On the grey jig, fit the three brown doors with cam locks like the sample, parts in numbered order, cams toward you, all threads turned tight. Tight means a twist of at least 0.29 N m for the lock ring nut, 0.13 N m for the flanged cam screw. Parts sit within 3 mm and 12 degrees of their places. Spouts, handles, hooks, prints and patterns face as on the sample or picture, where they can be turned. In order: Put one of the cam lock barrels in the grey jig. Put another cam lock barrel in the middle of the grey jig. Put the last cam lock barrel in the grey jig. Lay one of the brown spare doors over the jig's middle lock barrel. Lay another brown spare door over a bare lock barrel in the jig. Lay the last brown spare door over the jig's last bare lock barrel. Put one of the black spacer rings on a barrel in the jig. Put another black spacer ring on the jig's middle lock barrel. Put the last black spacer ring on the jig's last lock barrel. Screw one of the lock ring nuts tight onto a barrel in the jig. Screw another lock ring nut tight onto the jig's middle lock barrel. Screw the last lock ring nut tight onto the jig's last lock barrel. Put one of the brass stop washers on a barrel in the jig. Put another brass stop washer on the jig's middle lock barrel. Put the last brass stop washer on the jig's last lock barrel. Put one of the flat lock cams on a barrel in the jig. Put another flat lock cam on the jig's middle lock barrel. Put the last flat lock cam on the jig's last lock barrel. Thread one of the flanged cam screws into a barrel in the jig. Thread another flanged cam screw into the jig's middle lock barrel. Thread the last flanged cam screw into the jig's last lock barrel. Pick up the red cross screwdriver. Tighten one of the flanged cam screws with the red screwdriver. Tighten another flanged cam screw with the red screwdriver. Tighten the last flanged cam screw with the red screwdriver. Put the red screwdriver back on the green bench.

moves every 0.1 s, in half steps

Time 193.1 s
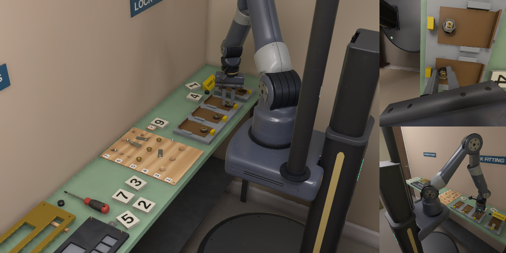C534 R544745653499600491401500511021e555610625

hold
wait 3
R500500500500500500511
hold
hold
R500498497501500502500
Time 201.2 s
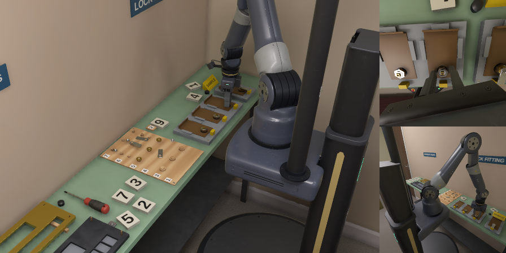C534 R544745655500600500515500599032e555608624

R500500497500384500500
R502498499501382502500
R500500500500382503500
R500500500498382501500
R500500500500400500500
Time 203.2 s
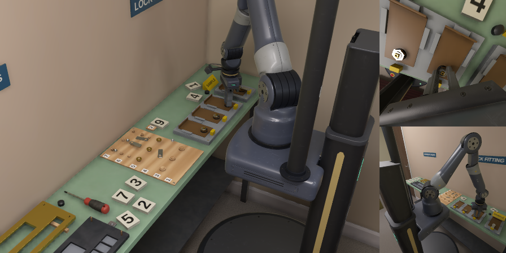C534 R544745655500600500491500600021e555608624

R500502500502608499500
R500502500499608498500
R499502498500608500500
R499502498500608500500
R499502498500608500500
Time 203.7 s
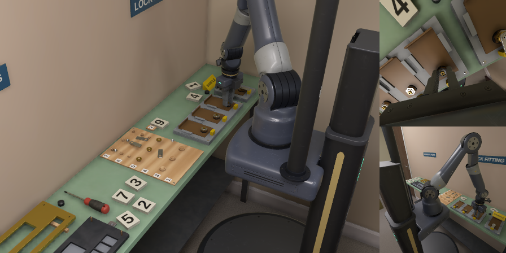C534 R544745655500600500579500562021e555608624

R500502500500610500500
R500502500500610500500
R500502500500608500500
R500502500500608500500
R500502500500608500500
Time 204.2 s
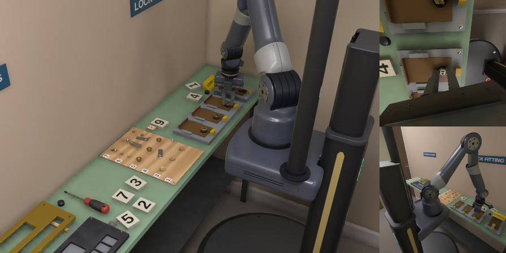C534 R544745655500600500594500466021e555608624

R499502498500608500500
R499502498500606500500
R499502498500606500500
R500502500500606500500
R500502500500610500500
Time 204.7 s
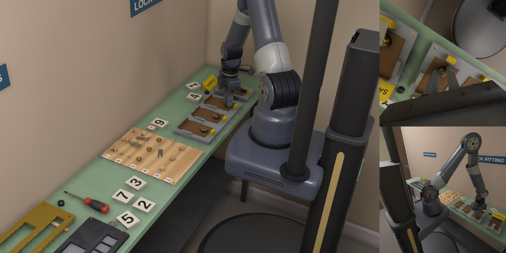C534 R544745655500600500523500403021e555608624

R500502500500610500500
R500502500500608500500
R500502500500608500500
R499502498502604499500
R499502498502572499500
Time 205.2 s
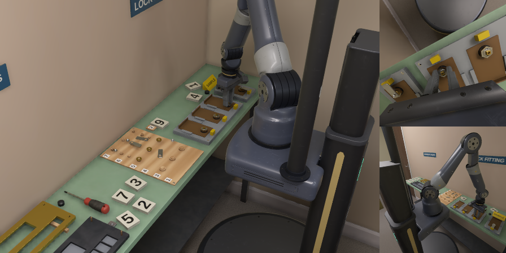C534 R544745655500600500430500429021e555608624

R500502500500530500500
hold
hold
R500500500
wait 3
R500500500500500500511
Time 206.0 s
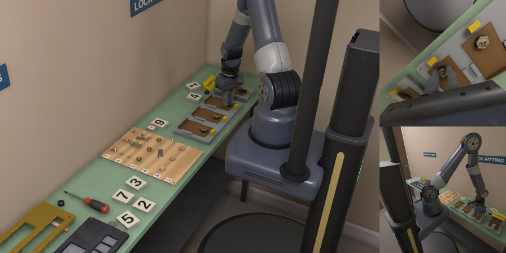C534 R544745655500600500421500438021e555609624

hold
hold
hold
R500498497500488500500
R500498497500446500500
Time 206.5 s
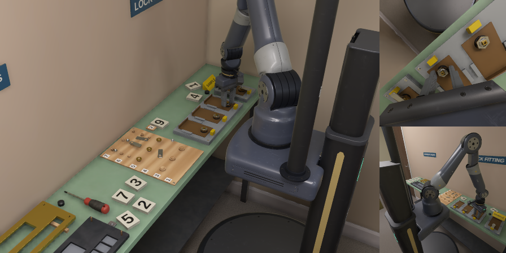C534 R544745655500600500423500436032e555609624

R502498499500406500500
R500500500500388503500
R500500500500382503500
R500500500500380500500
R502498499500384500500
